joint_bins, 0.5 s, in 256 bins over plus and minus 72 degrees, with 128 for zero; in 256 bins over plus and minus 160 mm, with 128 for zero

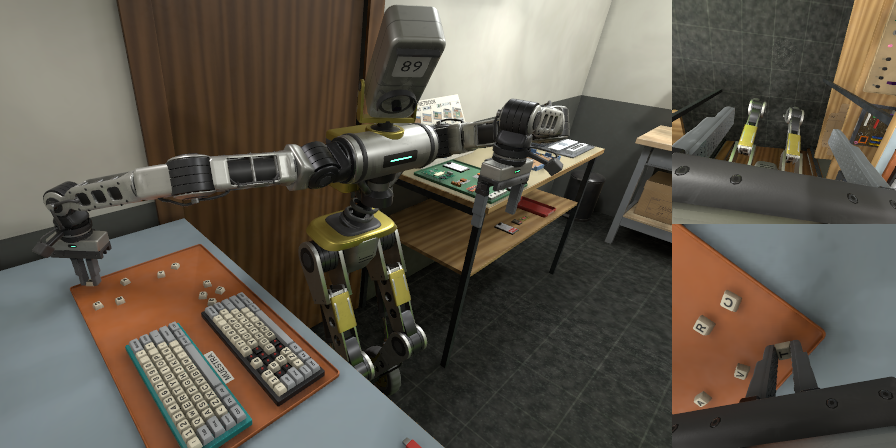R joints 151 82 56 52 68 74 -99, -124 -736 33, 0 0 -100, -57 -82 0, 17. L joints 111 16 -84 91 -69 101 -102, 398 13 243, 0 0 -100, 0 -100 0, 110. Torso joints 379. Base. Camera 822 -720 619, -71 52 -47, 57 82 4

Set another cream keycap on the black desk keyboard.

114 90 168 178 109 104 178 25 128 128 128 128 128 128 128 255 128 128 128 128
